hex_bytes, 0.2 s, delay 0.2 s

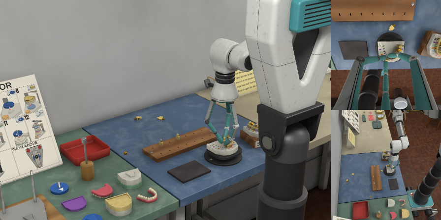R 175 795 1498, 1 100 0, 99 -1 10, 7, tips 0 -4 199, 12 6 199, -11 6 199. Base. Camera 869, 0 42 91, 100 1 0

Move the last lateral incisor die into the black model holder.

80380481280F819800FFF800800800800800800800800800800800800
